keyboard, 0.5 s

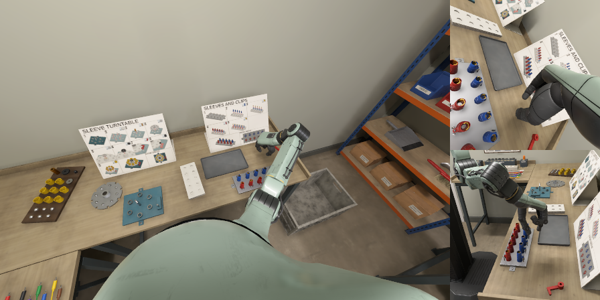R 215 743 568, 10 99 12, -82 1 57, 14, tips 19 33 149, 20 79 151, 8 53 90, -13 48 80. Base. Head -17 52. Camera 884, 0 79 62, 100 0 0

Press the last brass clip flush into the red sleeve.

> d1 r3 w10 i2 q3 l1
